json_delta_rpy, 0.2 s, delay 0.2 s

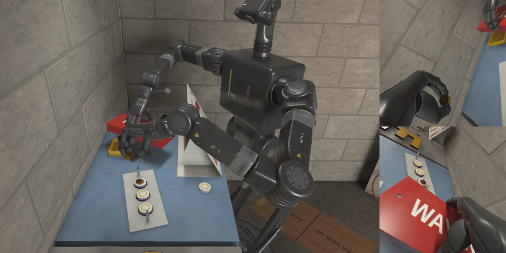R 373 -290 136, 0 1 -100, 81 58 1, 96, tips 15 -18 120, 21 114 120, 4 112 123, -12 113 119, -28 103 102. L 540 97 283, 43 -10 -90, -43 85 -30, 18, tips 14 -30 124, 24 -62 125, 6 -63 124, -10 -43 56, -22 -42 51. Base. Camera 707 759 750, -42 -77 -49, -88 47 3

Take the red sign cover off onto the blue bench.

{"right": {"position": {"x": -16.2, "y": -42.7, "z": -17.2}, "rotation": {"roll": 0.3, "pitch": 0.0, "yaw": 6.9}}, "left": {"position": {"x": -0.1, "y": -0.3, "z": 0.0}, "grip": 0.04}}
